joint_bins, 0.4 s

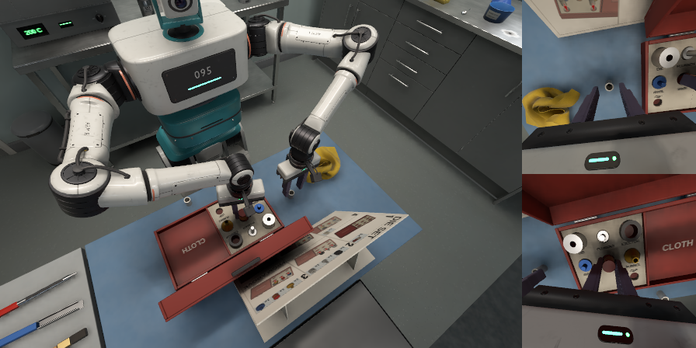R joints 95 21 -110 104 -90 71 -74, 402 -53 52, 0 0 -100, -40 -92 0, 28. L joints 102 33 -119 108 -87 66 -111, 422 140 57, 0 0 -100, -5 -100 0, 49. Torso joints 366. Base. Camera 697 -199 783, -45 32 -83, 56 83 2

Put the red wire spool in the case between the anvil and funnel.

124 127 126 126 124 125 128 0 128 128 128 128 128 128 128 97 128 128 128 128
